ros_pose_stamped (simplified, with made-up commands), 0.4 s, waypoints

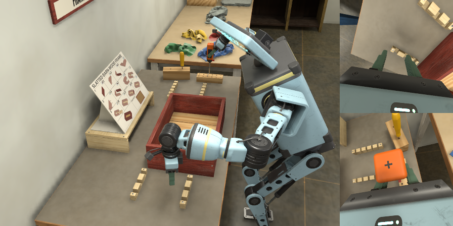R 361 -612 209, 63 -9 -77, -13 -99 1, 42. L 513 526 175, 1 -1 -100, 17 -99 1, 50. Base. Camera 390 1494 1117, 10 -83 -55, -99 -10 -3
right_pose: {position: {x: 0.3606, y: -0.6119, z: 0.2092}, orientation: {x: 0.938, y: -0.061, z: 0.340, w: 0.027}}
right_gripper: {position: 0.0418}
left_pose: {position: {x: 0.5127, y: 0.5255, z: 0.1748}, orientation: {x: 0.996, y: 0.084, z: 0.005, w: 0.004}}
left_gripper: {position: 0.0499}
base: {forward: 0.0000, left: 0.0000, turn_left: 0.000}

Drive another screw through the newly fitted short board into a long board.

right_pose: {position: {x: 0.3680, y: -0.6098, z: 0.2052}, orientation: {x: 0.938, y: -0.062, z: 0.340, w: 0.024}}
right_gripper: {position: 0.0319}
left_pose: {position: {x: 0.5125, y: 0.5257, z: 0.1748}, orientation: {x: 0.996, y: 0.084, z: 0.005, w: 0.004}}
base: {forward: -0.0001, left: 0.0000, turn_left: 0.000}
